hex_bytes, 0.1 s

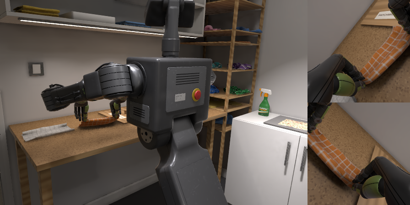R -233 398 1349, 0 100 1, -72 0 69, 0, tips 16 40 125, 21 52 126, 2 47 124, -12 47 122, -28 49 110. L -392 392 1250, -1 100 0, 31 1 -95, 0, tips 16 -40 125, 21 -52 126, 5 -49 125, -12 -47 122, -28 -49 110. Base. Camera 453, 1 22 98, 100 -3 0

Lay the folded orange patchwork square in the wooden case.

7F581B7798028007E3FFF8008008008008008008008008008008008008008008008077F77688008007E9FFF800800800800800800800800800800800800800800800800800800
